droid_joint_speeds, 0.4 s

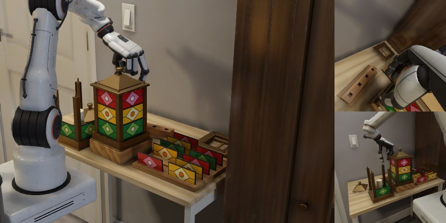R joints -34 19 92 -68 97 81, 593 186 229, 1 -4 -100, 41 -91 4, 49, tips 21 28 177, 34 98 178, 9 98 178, -14 57 94, -30 56 85. Torso joints 477. Base. Camera -649 -1172 850, 68 63 -38, 69 -73 1

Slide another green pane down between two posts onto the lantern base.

[0.40, -0.35, 0.60, 0.15, -1.01, -0.12, 0.85, 0.000, 0.034, 0.000, 0.000, -0.022, 0.000, 0.000, -0.022, 0.000, 0.000, 0.000, 0.000, 0.000, 0.000, 0.000, 0.000, 0.000, 0.000, 0.000]
